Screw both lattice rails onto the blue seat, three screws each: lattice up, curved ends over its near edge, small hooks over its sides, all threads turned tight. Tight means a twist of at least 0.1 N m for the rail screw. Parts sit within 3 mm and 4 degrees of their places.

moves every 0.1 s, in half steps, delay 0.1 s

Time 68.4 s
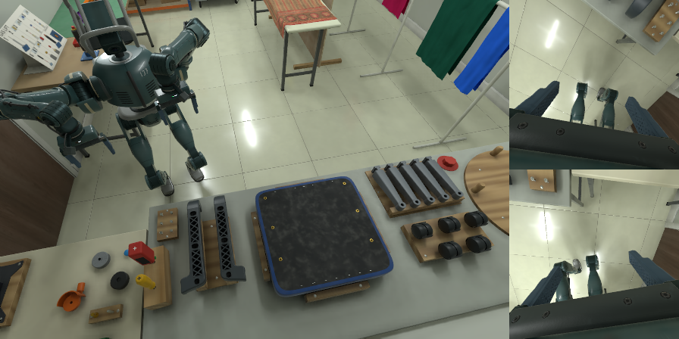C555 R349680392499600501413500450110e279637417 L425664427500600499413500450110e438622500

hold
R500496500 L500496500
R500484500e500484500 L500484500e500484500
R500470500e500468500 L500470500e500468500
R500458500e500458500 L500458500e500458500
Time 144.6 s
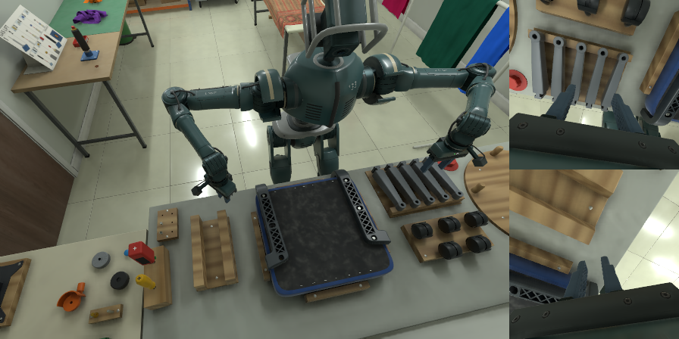C555 R459710364501600500424501565024e425647432 L654691383500600499402500480060e692643448

R396504479501506502500e499500513
R395504478500506503500e500500503
R395502478498506501500e500502497
R396502479e500502490
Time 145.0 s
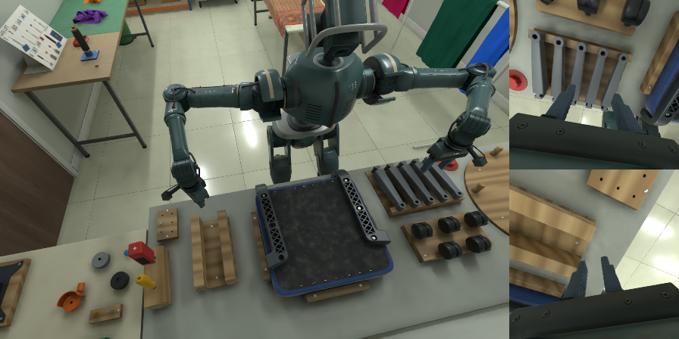C555 R436710359501600500427501569024e425647433 L654691383500600499402500480060e692643448

R395502478501504502500e500500480
R398506478501506502500e500500470
R399516477e503502463
R410536481498502501500
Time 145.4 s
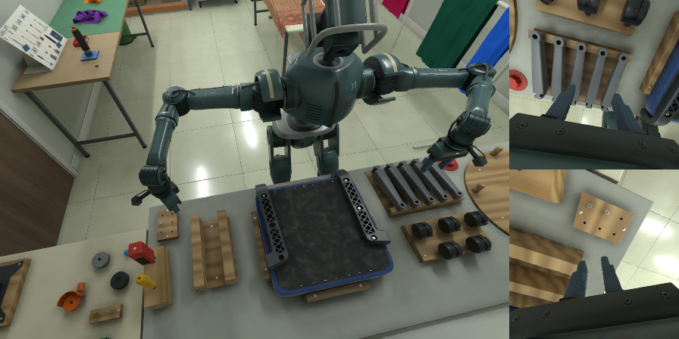C555 R416711355501600500430501571024e425648429 L654691383500600499402500480060e692643448

R431562483498502501500
R453576490500502503500
R475574493
R490564497
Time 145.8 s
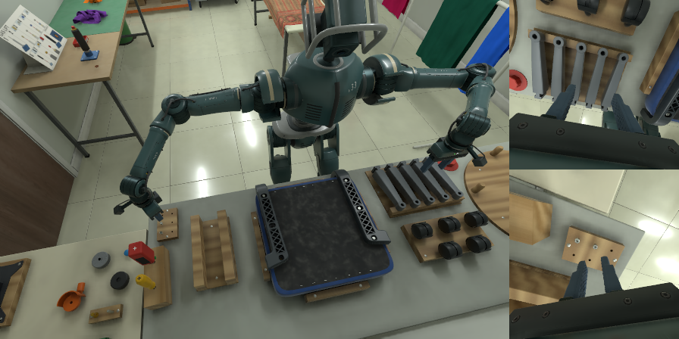C555 R400723352501600500431501572024e426649420 L654691383500600499402500480060e692643448

R498550497
R500536497
R500526500
R500516500
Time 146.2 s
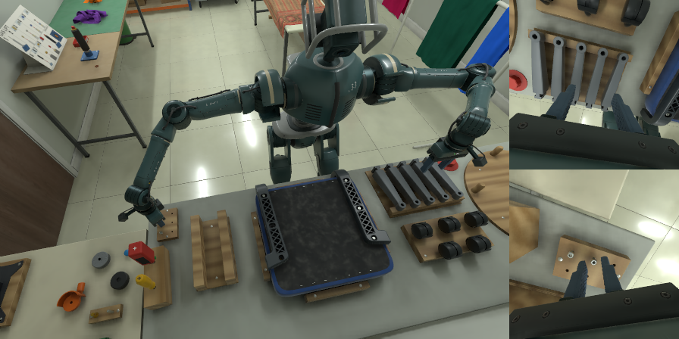C555 R399735351500600500431500572024e428650414 L654691383500600499402500480060e692643448

hold
hold
hold
R501500502500500500484
hold
